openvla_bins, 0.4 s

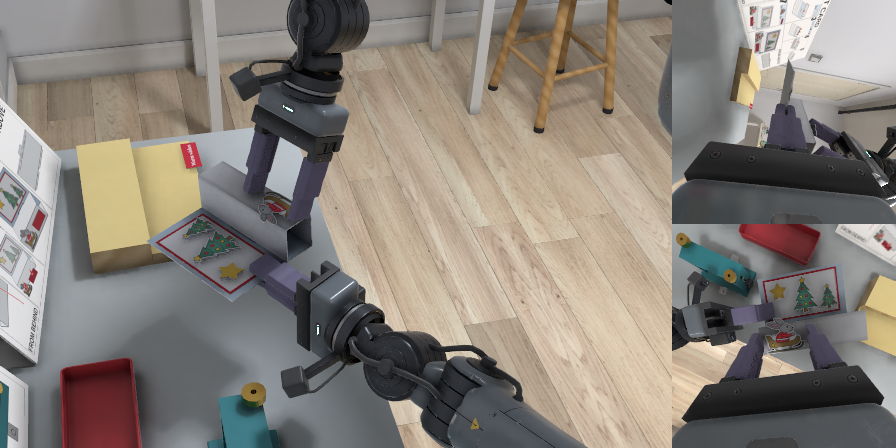R -66 -33 1103, -28 89 37, -74 -45 50, 61. L -81 53 1105, -74 -45 51, 2 -76 -65, 2. Camera 911, 2 -76 -65

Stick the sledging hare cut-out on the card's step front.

111 116 129 128 128 128 166 128 128 128 128 128 128 1
